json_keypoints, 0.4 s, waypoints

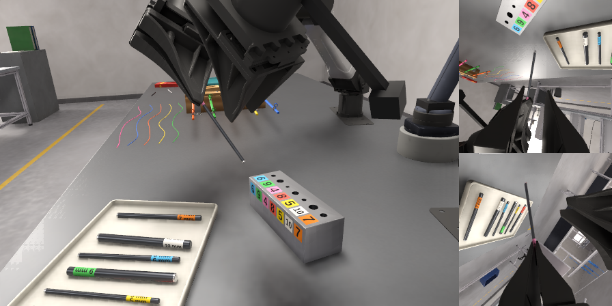R 394 200 963, 1 86 -52, -64 41 66, 2. L 335 259 961, 48 -53 -70, 66 74 -11, 30. Camera 325 600 1039, 8 -93 -36, -100 -6 -5
{"right": {"points": [393.0, 97.5, 1025.3, 401.6, 195.6, 955.9, 387.3, 204.8, 970.6]}, "left": {"points": [277.7, 322.9, 1044.6, 351.9, 277.6, 958.2, 318.9, 240.8, 963.5]}}

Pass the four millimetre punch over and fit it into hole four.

{"right": {"points": [341.2, 112.3, 1035.1, 361.6, 203.1, 958.6, 346.3, 212.1, 967.8]}, "left": {"points": [239.5, 376.4, 1077.0, 308.3, 344.3, 980.8, 273.7, 308.6, 980.9]}}
